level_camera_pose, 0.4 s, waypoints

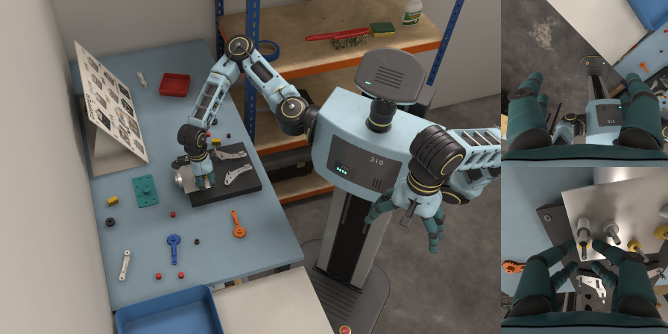R -112 1320 1062, 17 99 3, -17 0 99, 21, tips 18 -19 131, 19 18 131, -19 18 131, -19 -18 131. L 324 843 571, 0 100 0, -86 0 50, 112, tips 19 66 131, 19 -66 131, -19 -66 131, -19 66 131. Base. Camera 1375, 2 76 65, 100 -2 0
R472830516517599503483500599021t500500500i500500500m500500500r500500500 L581711393500600500414500550112t500500500i500500500m500500500r500500500 B500500500

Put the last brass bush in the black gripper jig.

R472826516517598503483500599021t500501500r500499500
